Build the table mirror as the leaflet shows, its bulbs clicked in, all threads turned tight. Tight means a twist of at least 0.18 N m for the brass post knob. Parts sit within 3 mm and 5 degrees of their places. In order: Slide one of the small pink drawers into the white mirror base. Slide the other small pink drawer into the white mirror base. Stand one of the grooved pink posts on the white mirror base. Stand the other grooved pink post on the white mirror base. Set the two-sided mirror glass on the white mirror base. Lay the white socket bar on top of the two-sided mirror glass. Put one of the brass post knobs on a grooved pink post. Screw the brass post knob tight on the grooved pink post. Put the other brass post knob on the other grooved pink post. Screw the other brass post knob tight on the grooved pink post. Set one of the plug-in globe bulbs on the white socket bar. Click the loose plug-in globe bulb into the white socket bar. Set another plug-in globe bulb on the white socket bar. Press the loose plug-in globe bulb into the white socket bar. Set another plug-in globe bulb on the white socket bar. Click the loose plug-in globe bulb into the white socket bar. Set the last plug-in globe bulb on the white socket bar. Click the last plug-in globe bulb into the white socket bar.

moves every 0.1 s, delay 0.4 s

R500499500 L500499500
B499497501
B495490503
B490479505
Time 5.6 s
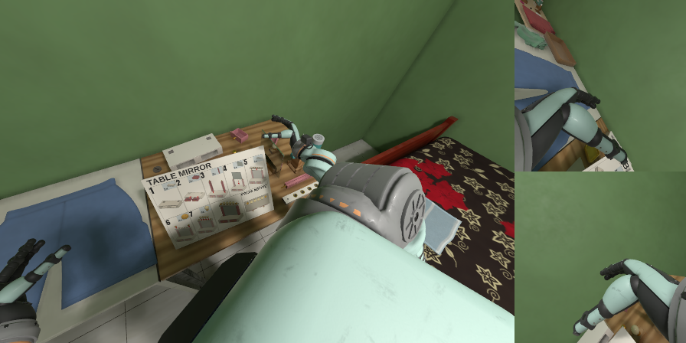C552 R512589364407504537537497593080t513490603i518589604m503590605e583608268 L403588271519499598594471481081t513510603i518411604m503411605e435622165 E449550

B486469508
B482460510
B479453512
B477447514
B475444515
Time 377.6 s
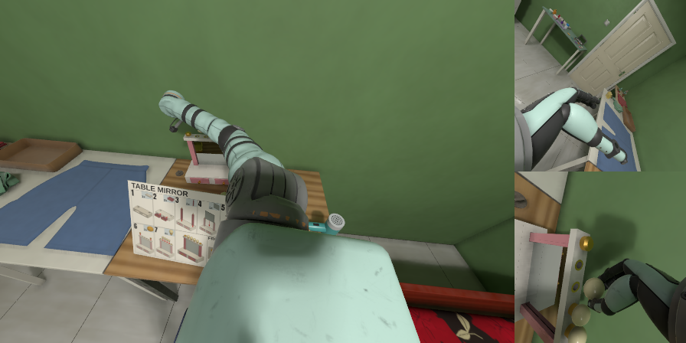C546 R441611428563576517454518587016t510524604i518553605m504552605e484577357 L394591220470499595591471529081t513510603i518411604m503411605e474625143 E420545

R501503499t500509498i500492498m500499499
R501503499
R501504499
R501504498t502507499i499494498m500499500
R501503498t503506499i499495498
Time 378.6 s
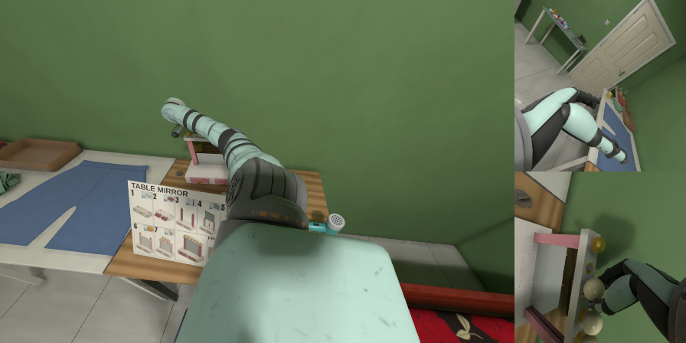C546 R441618428563576517455518587015t510524604i518552605m504552605e484580356 L394591220470499595591471529081t513510603i518411604m503411605e474625142 E420545

R501509499t502512497i500493498m500498499
R502511500t503513497m500498499
R502513500t505513497i501495499
R502515501t505512497i501496499
R502517501
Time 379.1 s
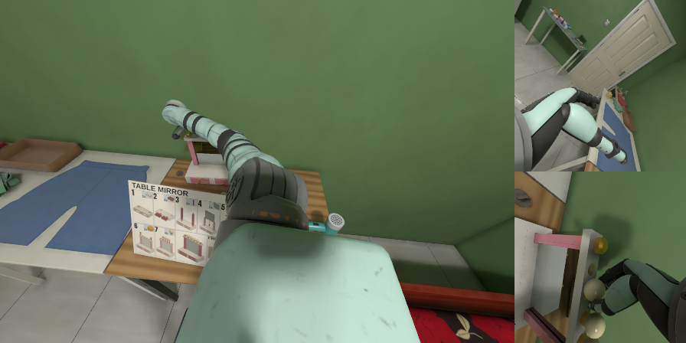C545 R441619429563576518454517587015t508523604i516550604m503552605e483580357 L394591220470499595591471529081t513510603i518411604m503411605e474625144 E420545

R502520501t505513497
R502522501t506517496i502494499m501498500
R499503504499500500500t506521494i502491498m501497499
R499504505499500500500
hold
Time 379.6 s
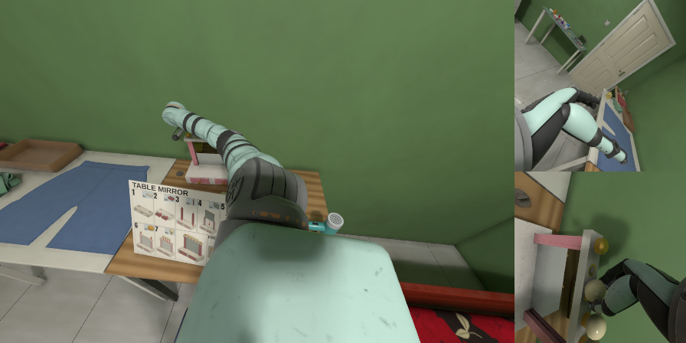C545 R440619429562576519454516588015t508522604i515550603m503551604e482580358 L394591221470498595591471529081t513510603i518411604m503411605e474625145 E420545

hold
hold
hold
R500501501t505516495i500493498m500498499
R500496501t505513497i500495499m500499500
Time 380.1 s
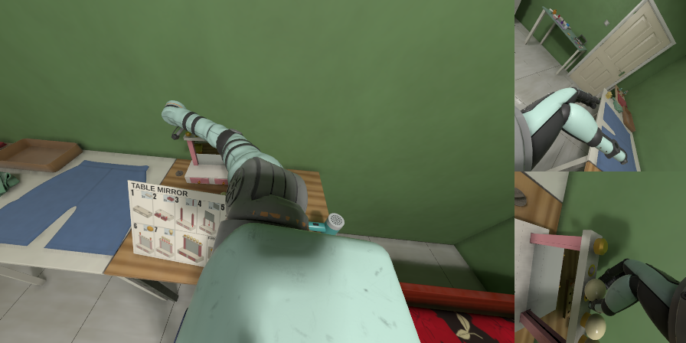C545 R440619429562576519454515588014t508524604i517550604m504551604e482580356 L394591220470499595591471529081t513510603i518411604m503411605e474625143 E420545

R500491501t504511498i500496499
R500488500t503507499i500496499m499500500
R501487498t501504499i500497499
R501488497t501503499m500501500
R501492498t500503499i500497499
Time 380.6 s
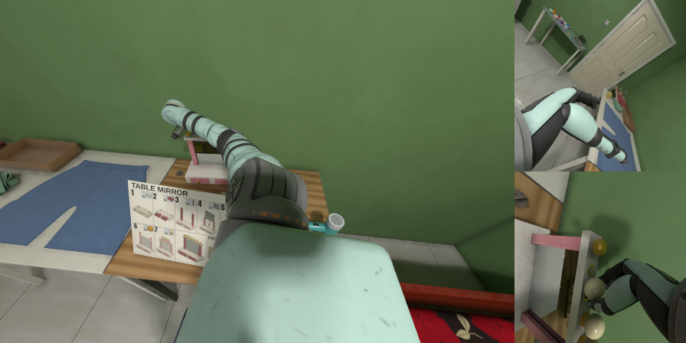C546 R441617429562576518454516587015t511525604i517553605m504552605e483579355 L394591220470499595591471529081t513510603i518411604m503411605e474625142 E420545

hold
hold
Ri500496499
R501498498
R502495497m500499500
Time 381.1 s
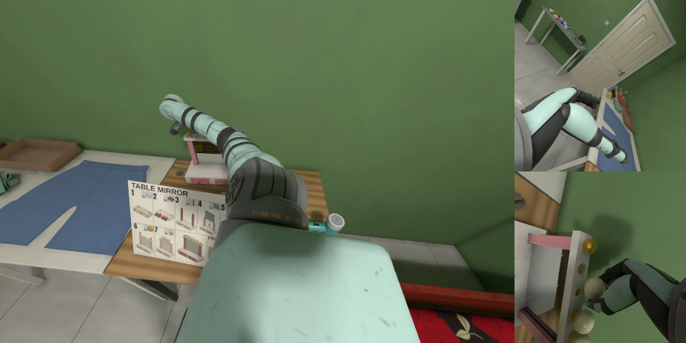C546 R440614429562576518454516587016t511524604i517553605m504553605e483578356 L394591220470499595591471529081t513510603i518411604m503411605e474625143 E420545

R503492497
R503491497499500499500
R502492498t500504499i500496499
R502493498t500505499i500495499
Rt500506499
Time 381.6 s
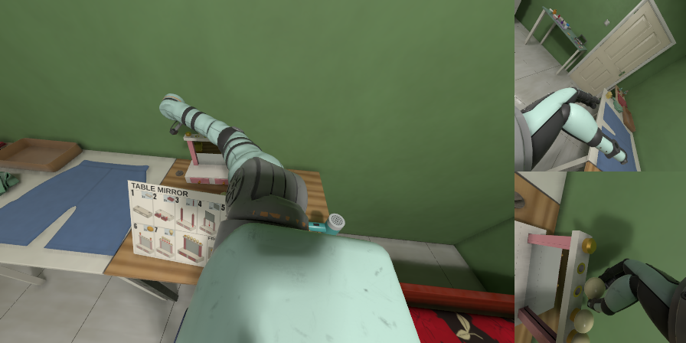C546 R441612428562576518454516587016t510524604i518553605m504553605e484578356 L394591220470499595591471529081t513510603i518411604m503411605e475625142 E420545

R501499498i500494499m500499500
R501502499
R501504499t501504499i499496499
R501504499i499497499
R501504499
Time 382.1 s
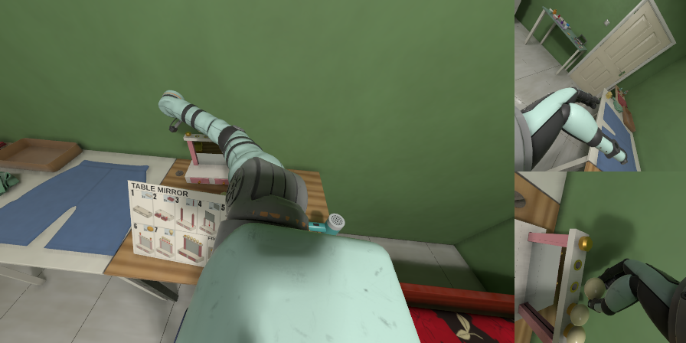C546 R441610428563576518454517587016t510524604i518552605m504553605e484578357 L394591220470499595591471529081t513510603i518411604m503411605e474625142 E420545

R501503498t502503500i500498499m500501500
R501503498
R501504499t502503500i500498499
R501504499
R501504498t502502500
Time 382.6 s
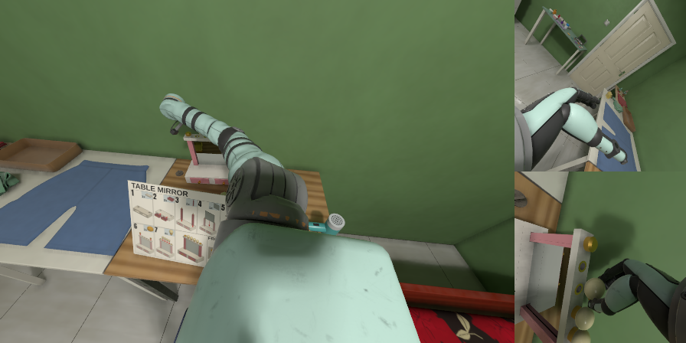C546 R441614428563576518455518587016t509524604i518552606m504552605e484579356 L394591220470499595591471529081t513510603i518411604m503411605e475625142 E420545

R501504498i500498500
R501503499
R501503499t501502499
R500503499
R501505499499500500500
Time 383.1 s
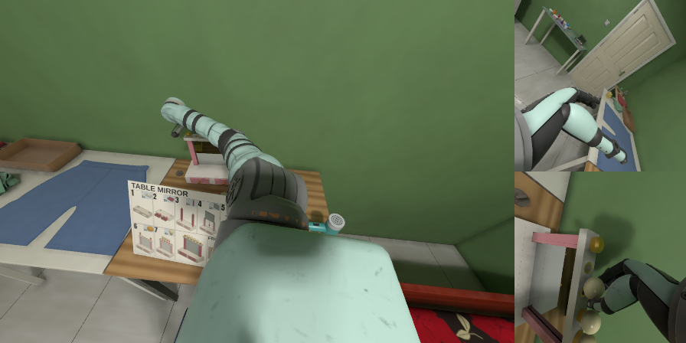C546 R441617428563576518454518587017t511523605i518553605m504553605e484580356 L394591220470499595591471529081t513510603i518411604m503411605e474625142 E420545

R501507499
R501509499t500507499i500498500m500499500
R502511500t500510498i501497499m500498499
R502513500499500500500t503512497i501496499
R502515500m500498499
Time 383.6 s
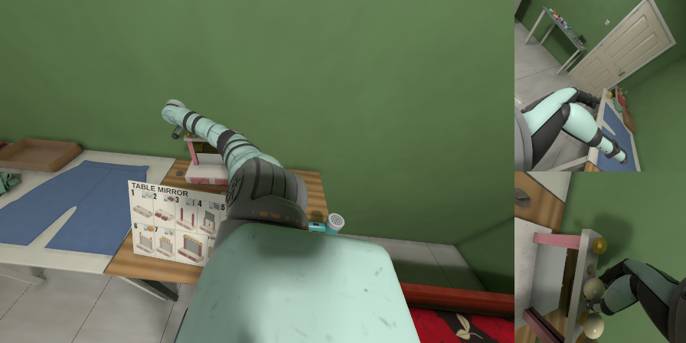C545 R441618429563576518454517587018t511521605i517551605m504553605e482580356 L394591220470499595591471529081t513510603i518411604m503411605e474625144 E420545

R502517501 L500499503
R502520501t504514497i501495499m500498500
R502522501t504516496i501494498
R503524501t505517495i502493498m500498499
R503526502t505517496i502494499
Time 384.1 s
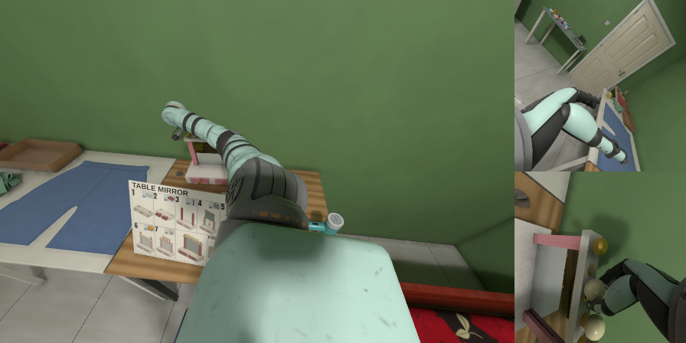C545 R440619430562576519454515588016t510522604i516550604m504551604e481581357 L394591221470498595591471529081t513510603i518411604m503411605e474625145 E420545

R499504505499500500500t505518496i502493499
R498504505499500500500
Rt505516496m500497499
hold
L500500499
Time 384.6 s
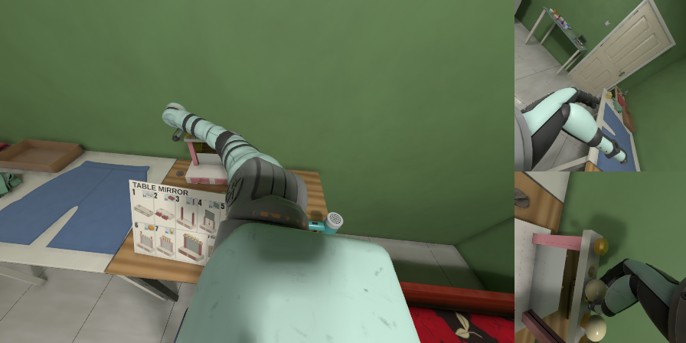C545 R440619430562576520454514588015t509523604i516551604m504551604e481581358 L394591221470498595591471529081t513510603i518411604m503411605e474626146 E420545

R500505499
R500504501
R500503501
R501503501
R501502500
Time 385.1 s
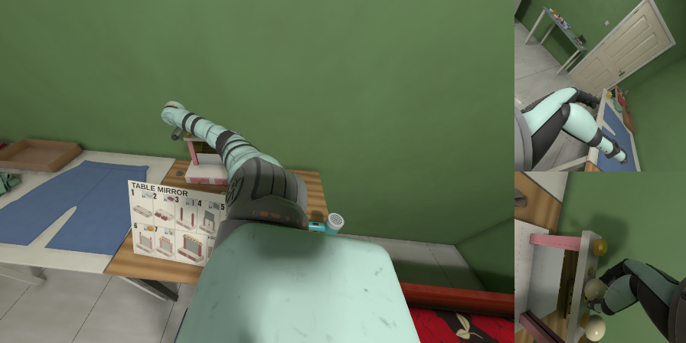C545 R440619430562576520454514588015t510523605i516550604m504551604e481581356 L394591220470498595591471529081t513510603i518411604m503411605e474625144 E420545

R501501500
R501500500
R501499500
R501498499
Rt503516495i500491497
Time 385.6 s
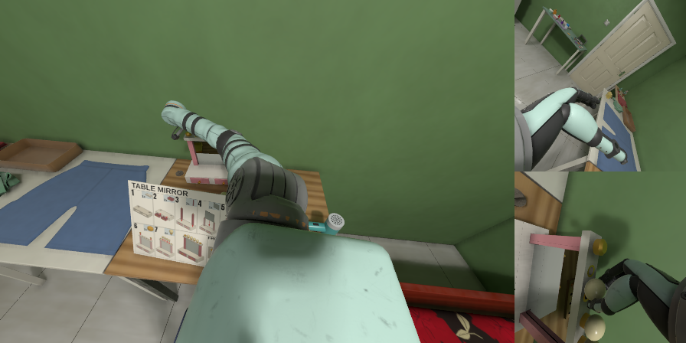C545 R440618429562576520454515588014t510523605i517550605m504550604e482580356 L394591220470499595591471529081t513510603i518411604m503411605e474625143 E420545

Rt503517494i500490496
hold
Rt503517495
R501498499
R501495500
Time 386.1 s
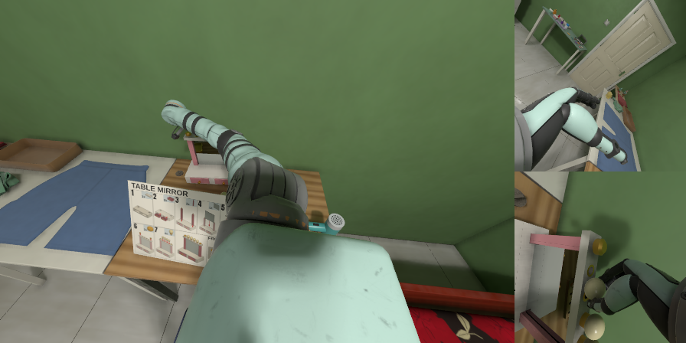C546 R441618429562576519454515588014t510524604i517551605m503551604e483580356 L394591220470499595591471529081t513510603i518411604m503411605e474625143 E420545

R501490500t502516495
R501485499t502511497i499492497m500499499
R501483498
R501481498
R501480498m500498500
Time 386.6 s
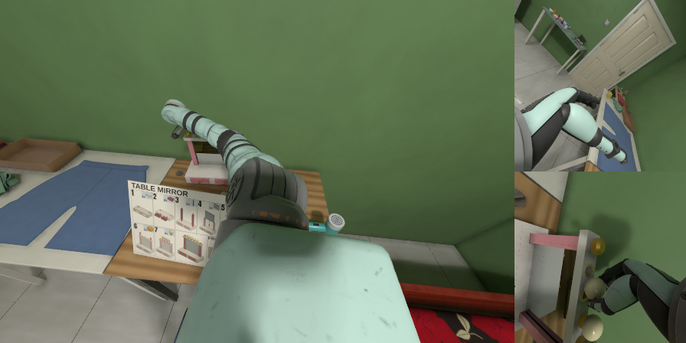C546 R441617429562576519454515588014t510525604i518552605m503551604e483580356 L394591220470499595591471529081t513510603i518411604m503411605e475625142 E420545

R500482499
R501485499
R501491499
hold
hold
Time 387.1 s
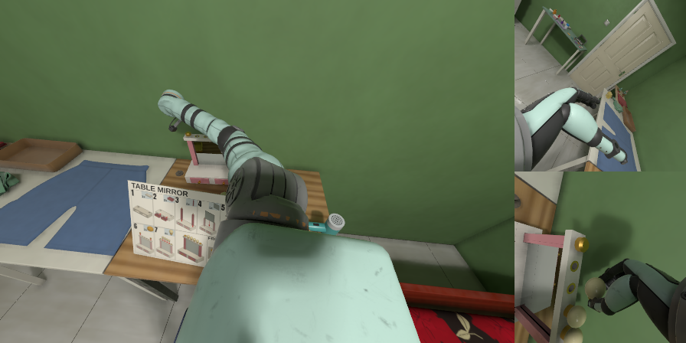C546 R440608429562576519454515588014t510525604i517552605m503551604e483577357 L394591220470499595591471529081t513510603i518411604m503411605e475625143 E420545

R502498498500502504500
R502497498499504508500
R503497499498505512500
R504497499497506516500
R505497499497507517500
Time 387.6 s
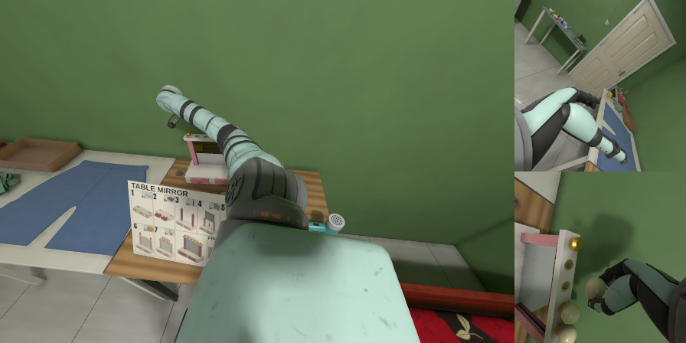C546 R441606429561577518455514588014t510525604i517552605m503551604e484577357 L394591220470499595591471529081t513510603i518411604m503411605e475625142 E420545

R505497499497507517500
R504497499497507517500t501510498i500491497m501497499
R504497499497507517500
R505498499497507516500
R505498499497507516500
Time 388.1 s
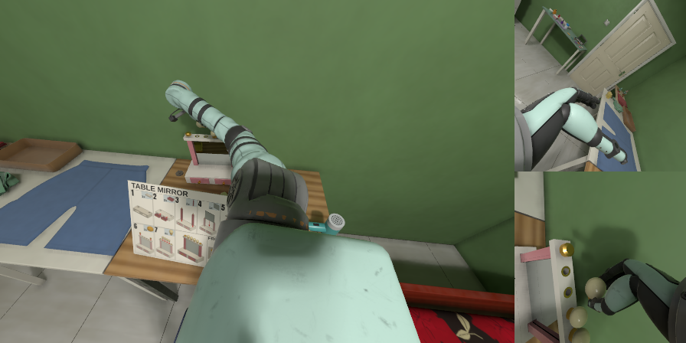C546 R441606429538592509463507593014t510525604i517552605m503551605e490579358 L394591220470499595591471529081t513510603i518411604m503411605e475625142 E420545

R505498499498508517500
R504498499498508517500
R504499499497507517500
R505500498497507517500e515509497
R505500498497507517500
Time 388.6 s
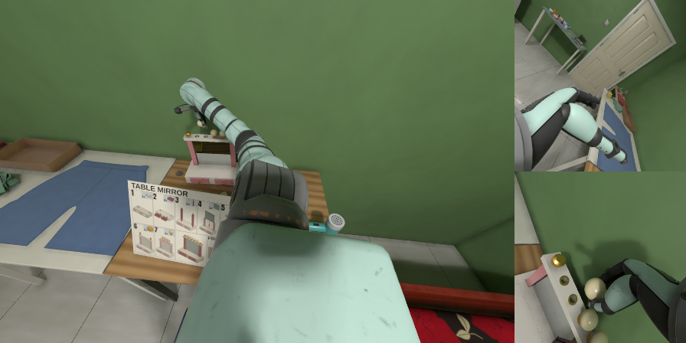C546 R442606428507600501475501597014t510524605i518551605m504551604e498583357 L394591220470499595591471529081t513510603i518411604m503411605e475625142 E420545

R505500498497507516500
R505501499497507516500
R504501499498507517500
R503502498498507516500
R503504498498506514500
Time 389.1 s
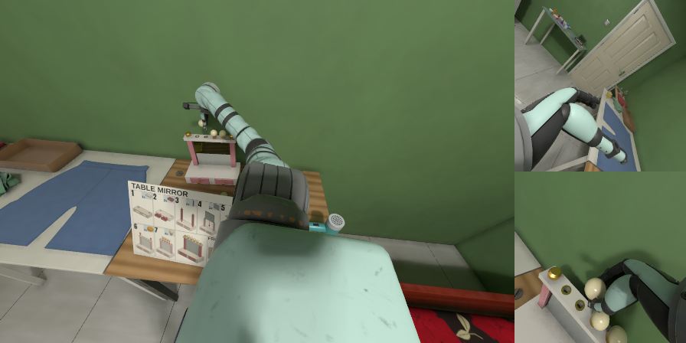C546 R443607428474597497489500599014t510524605i518551605m504551604e505589355 L394591220470499595591471529081t513510603i518411604m503411605e474625142 E420545

R503507499498504510500
R502510499499502506500
R501509498t503511497i499491497m500498499
R501508498
hold
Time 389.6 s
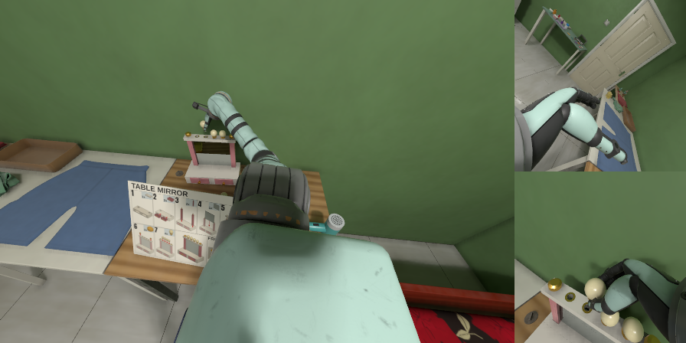C546 R444609428449586498500503600014t510524605i518551605m504551604e509596350 L394591220470499595591471529081t513510603i518411604m503411605e474625142 E420545

hold
R500498499
hold
hold
hold
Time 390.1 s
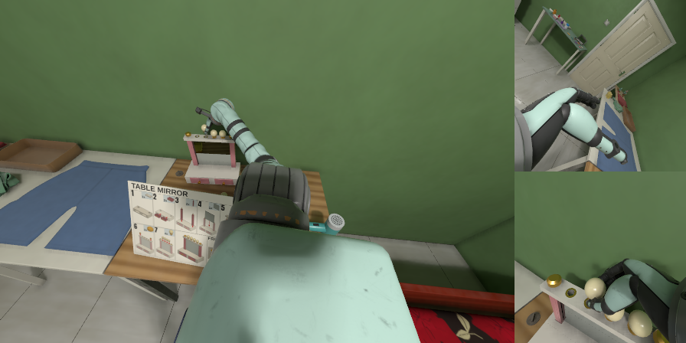C546 R444613428447585498500503600014t510524604i518552605m504551604e510598349 L394591220470499595591471529081t513510603i518411604m503411605e474625142 E420545

R500501498
R498503498
R498504498
R499503498
R500501499
R501499499
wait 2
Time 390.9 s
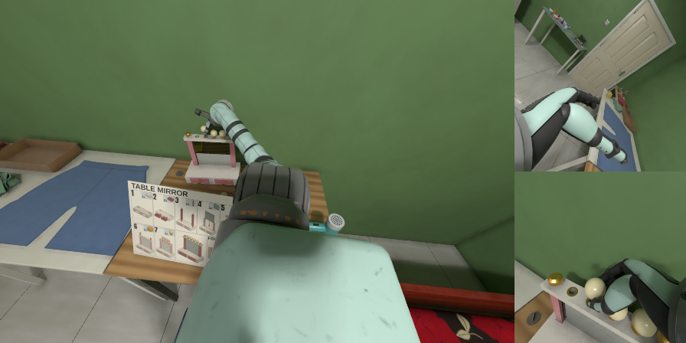C546 R443615428447585498500503600014t510524604i518552605m504551604e509599348 L394591220470499595591471529081t513510603i518411604m503411605e475625142 E420545

hold
R501499498
R501500498
R501500499
R501500499
R500500499
R500500499
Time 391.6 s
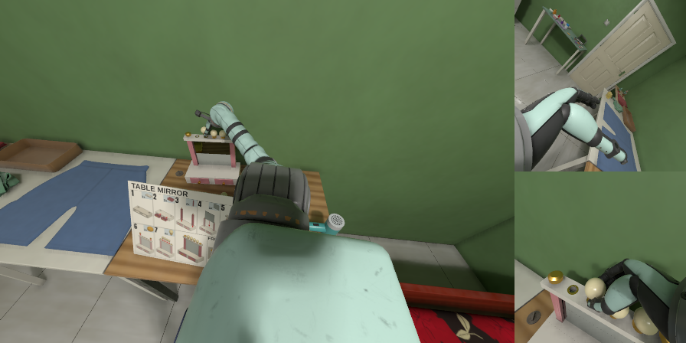C546 R443616428447585498500503600014t510524604i518552605m504551604e510600348 L394591220470499595591471529081t513510603i518411604m503411605e475625142 E420545

hold
R501499499
hold
hold
hold
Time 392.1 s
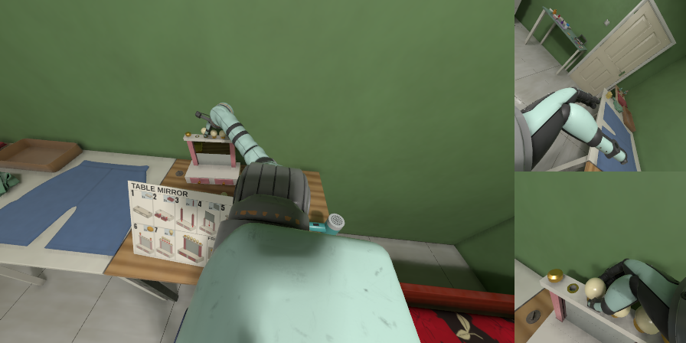C546 R443617428447585498500503600014t510524604i518552605m504551604e509600348 L394591220470499595591471529081t513510603i518411604m503411605e475625142 E420545

R500499499t501511497
R500500499
R501501499
R501501499
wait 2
Rt501505499i499496499m500499500
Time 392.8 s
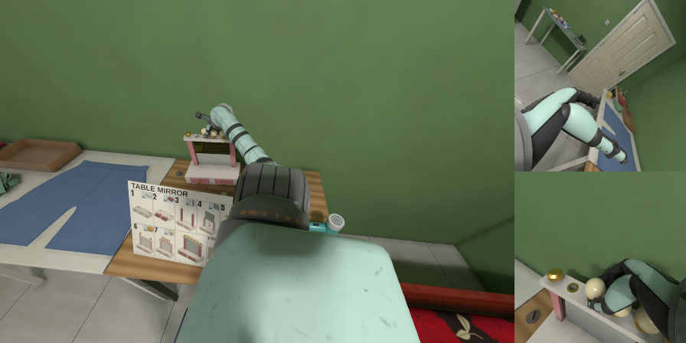C546 R443618428447585498500503600014t510524604i518551605m504551604e509600347 L394591220470499595591471529081t513510603i518411604m503411605e475625142 E420545

Rt500501500i500500501m500499500
Rt500499500i500501500m500501500
Rt500499500i500501500m500502500
Rt500498499i500502499m500503500
Rt500498500i500503500m500504501
Rt501492500i500509500m500512501
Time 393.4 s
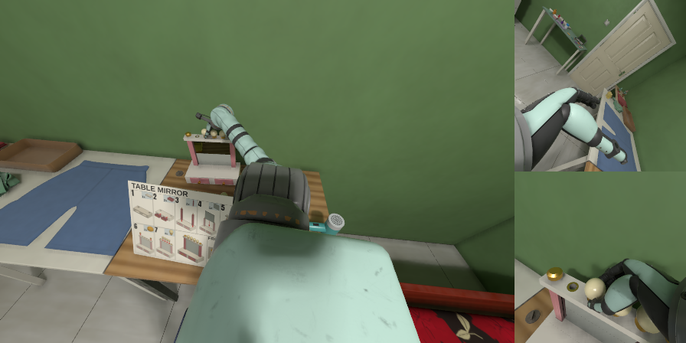C546 R443618428447585498500503600016t510523605i518552606m504551604e509600348 L394591220470499595591471529081t513510603i518411604m503411605e475625143 E420545

Rt502492500i500510500m499515501
Rt503494500m499516501
Rt502498500i500504500m499513501
Rm499506501
Rm500497501
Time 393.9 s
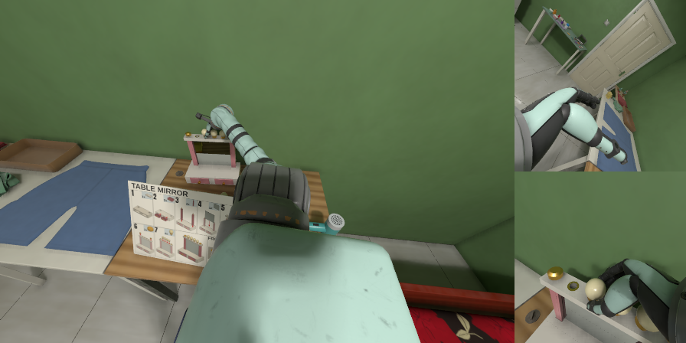C546 R443619428447585498500503600027t510518605i518559605m504557604e509600348 L394591220470499595591471529081t513510603i518411604m503411605e474625143 E420545

Rm500494500
Rm500495500
hold
hold
hold
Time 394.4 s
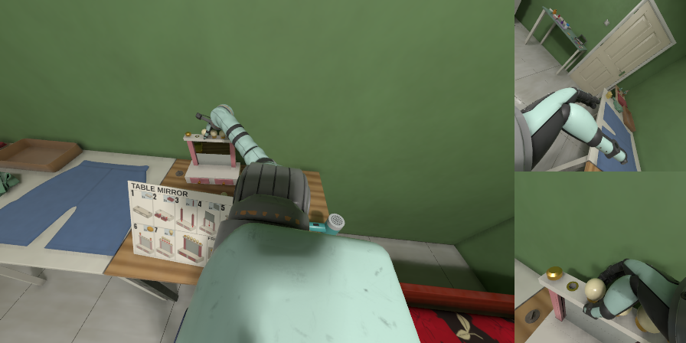C546 R443619428447585498500503600040t512514605i518564605m503568605e509600347 L394591220470499595591471529081t513510603i518411604m503411605e475625142 E420545

hold
R500494499
R500488499
R499485499
R499483499
R499483499
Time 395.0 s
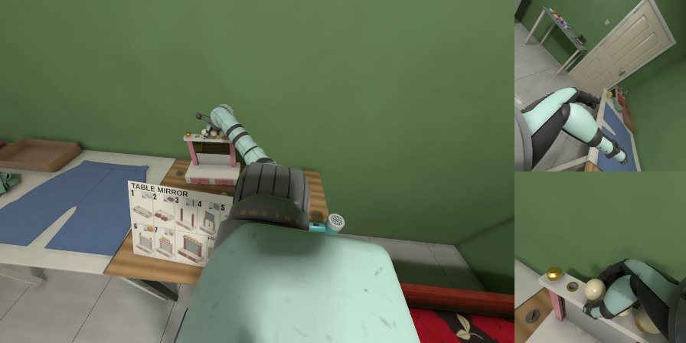C546 R443619428447585498500503600038t512514605i518564605m503565605e509600347 L394591220470499595591471529081t513510603i518411604m503411605e475625142 E420545

R499484500
R499488500
R500494499
hold
hold
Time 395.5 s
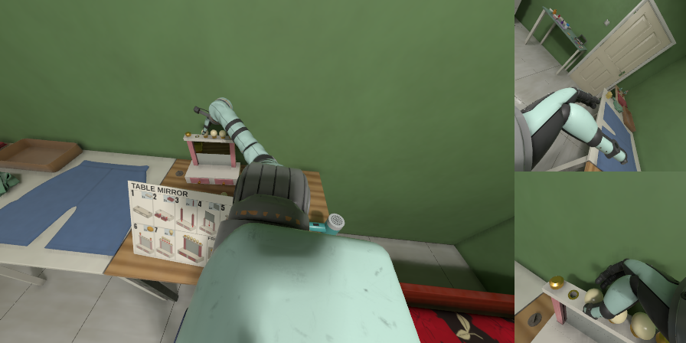C546 R443611428447585498500503600038t512514605i518564605m503565605e509597350 L394591220470499595591471529081t513510603i518411604m503411605e475625142 E420545

Rt500505500i500495500m500495500
Rt500511500i500489500m500489500
Rt501506499i500497500m500498500
Rt502521494i500487497m500494498
Rt500502500i500497500m500496500
Rt500500501i500497500
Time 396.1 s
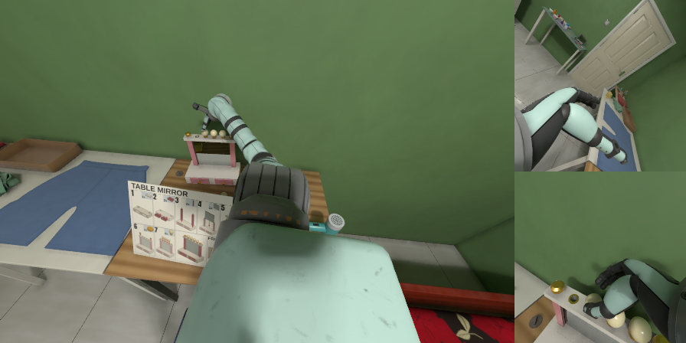C546 R442609428447585498500503600029t512518605i518560605m503560605e508597350 L394591220470499595591471529081t513510603i518411604m503411605e475625142 E420545

Ri500502501m500499501
Rt501515495i499489497m500495498
Rt500500501i500500501m500499500
Rt501508498i500495499m500496499
Rt499492502i501505501m500501501
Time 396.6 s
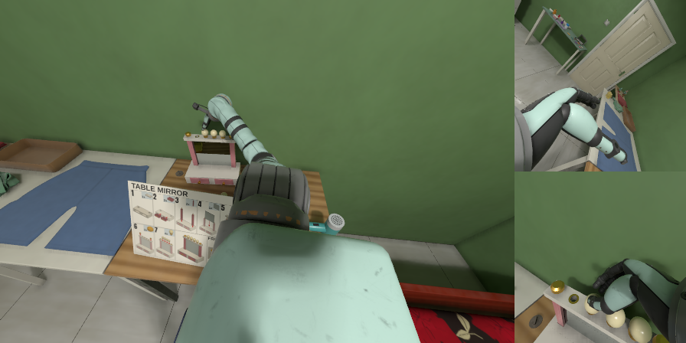C546 R442609428447585498500503600015t513526604i518553605m503554605e508597350 L394591220470499595591471529081t513510603i518411604m503411605e475625142 E420545

R500499499
Ri500504501
R501499499t500497501
R501499499
hold
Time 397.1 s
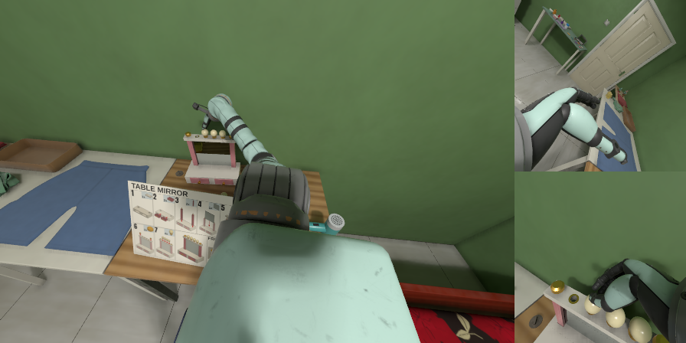C546 R442609428447585498500503600010t513528604i518551605m503552605e508597350 L394591220470499595591471529081t513510603i518411604m503411605e475625142 E420545

R500500499
R500502499
R501504498
R501504498
R501505499
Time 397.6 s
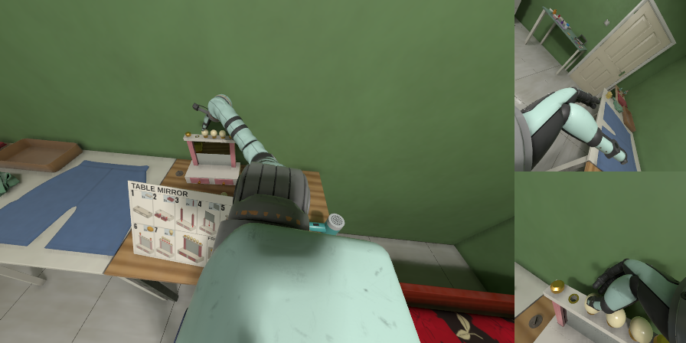C546 R442610428447585498500503600014t513525605i518553605m503553605e508597350 L394591220470499595591471529081t513510603i518411604m503411605e475625142 E420545

R500506500t498500500
R500508500
R499510500t495500500
R499511500
R499512501t491500500
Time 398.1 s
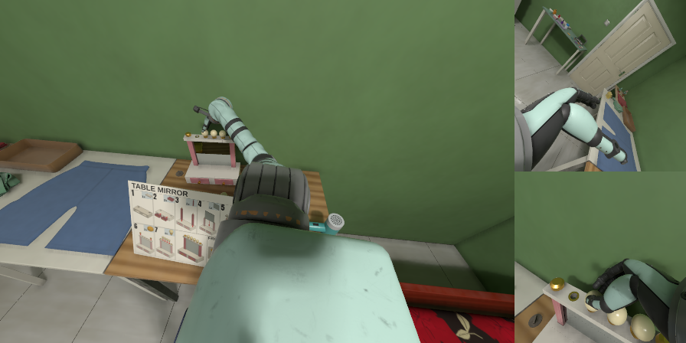C545 R442612429447585498500502600014t516526604i518553605m503554605e508598350 L394591220470499595591471529081t513510603i518411604m503411605e474625143 E420545

R499514501t490500500
R499516501t488500500m501497499
R498518502t487499500
R498520502t492501500i500497500m500496499
Rt494506498i500493498m500495498
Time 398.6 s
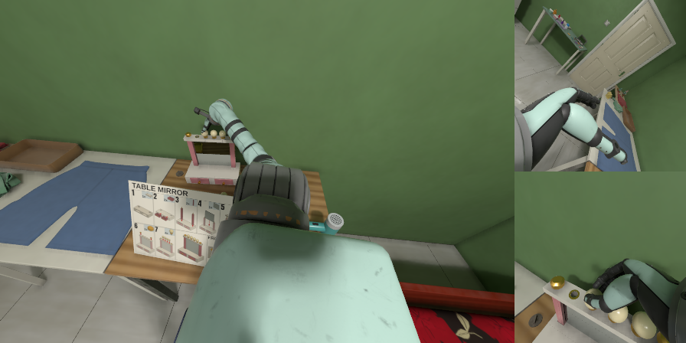C545 R442613429446584498500502600015t519527604i518553605m503556606e508599350 L394591221470498595591471529081t513510603i518411604m503411605e474625144 E420545

R497503504499500499500t494512496i499489496m500492497
Rt494514496i499488496
hold
hold
hold
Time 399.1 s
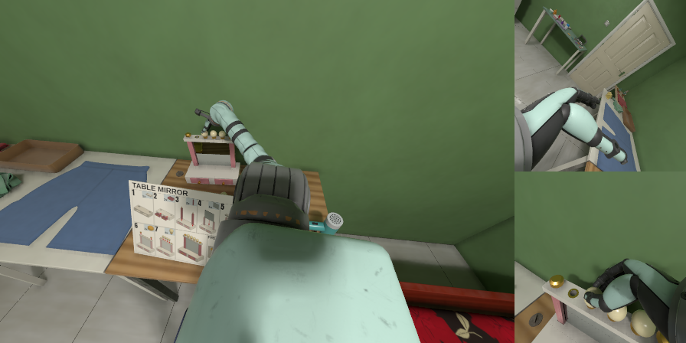C545 R442613429446584498500502600013t520528603i518552605m504556606e508598351 L394591221470498595591471529081t513510603i518411604m503411605e474625145 E420545

hold
R498500500500500498500t495511496i500493497m500494498
R498495500t495509497i500495498m500495498
R499493500t496507498i500498499m500496499
R500491500t497505498
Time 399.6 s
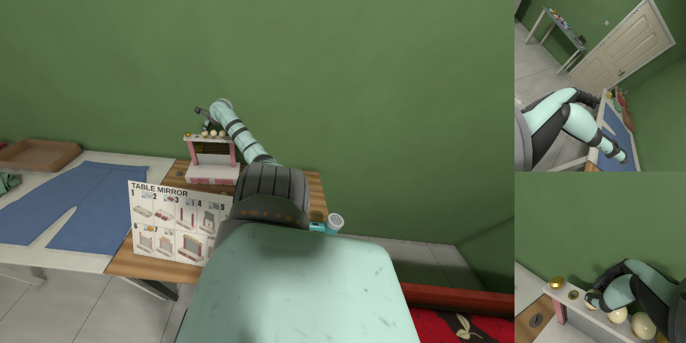C545 R442613429446584498500502600012t519528604i518550605m504555605e508598350 L394591220470499595591471529081t513510603i518411604m503411605e474625144 E420545

Rt497501499i500502501m500497499
Rt498498501i500504502m500499500
Rt499493502i500506502m500501501
R500498498
hold
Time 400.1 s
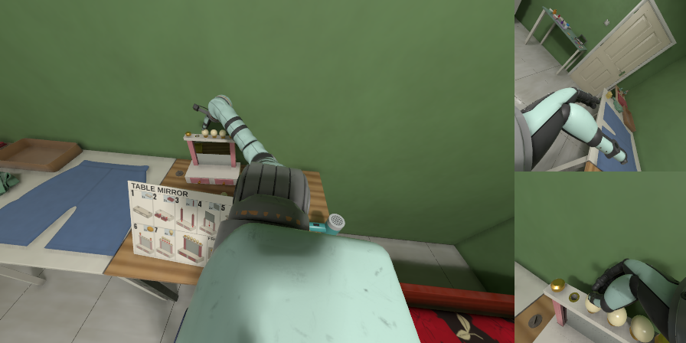C546 R442610428447585498500503600004t514532602i518547603m504552604e508597350 L394591220470499595591471529081t513510603i518411604m503411605e475625142 E420545

hold
R501496499i500501500m500501500
R504486499t500494500i500506500m500506500
R508478496t500488500i500512500m500512500
R513483481500498501500t500486500i500514500m500514500
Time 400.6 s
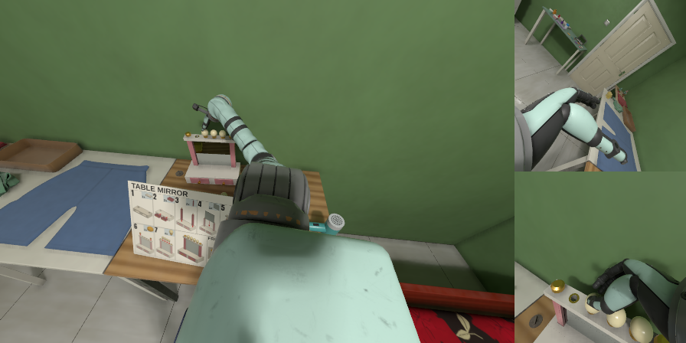C546 R442610428447585498500503600014t513526604i518553605m504553605e508597350 L394591220470499595591471529081t513510603i518411604m503411605e475625142 E420545

R515494465500496501500
R515505455500495501500
R513511450500494500500
R512515448500494500500
R512517448499494501500
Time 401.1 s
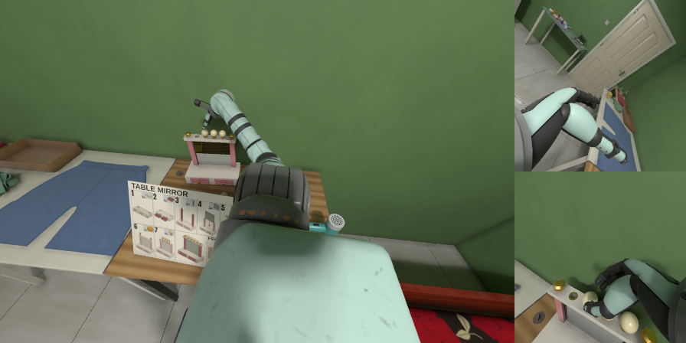C546 R447604420447585497497502600041t513513604i518567605m503567605e515599348 L394591220470499595591471529081t513510603i518411604m503411605e475625142 E420545

R514522451499493501500
R516528456500492501500
R518534463499491501500
R519540470499491501500e521514458
R520545480500492501500e517511461
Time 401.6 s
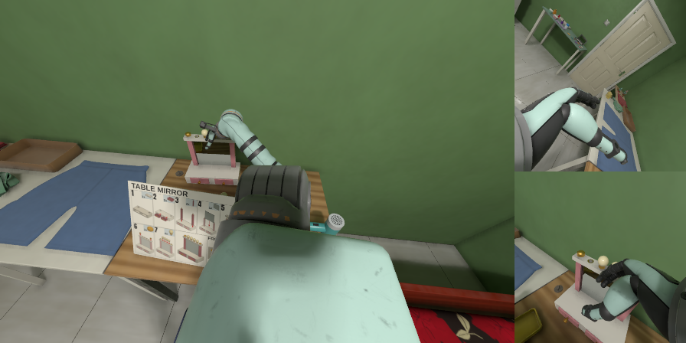C546 R453613393446584492487501599045t513511604i518568605m503568605e531611331 L394591220470499595591471529081t513510603i518411604m503411605e474625143 E420545

R521547489500492501500e515506470
R521549496500492501500e511502479
R520549500500492501500e508500486
R518544501500493501500e505500492
R515536500500495501500
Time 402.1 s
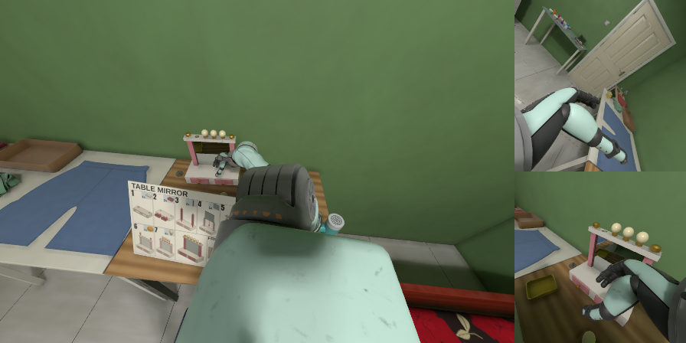C546 R462634380447583484473501596045t513511604i518568605m503568605e540617313 L394591220470499595591471529081t513510603i518411604m503411605e474625143 E420545

R511525500500496500500
R506513500
R503505500
hold
hold
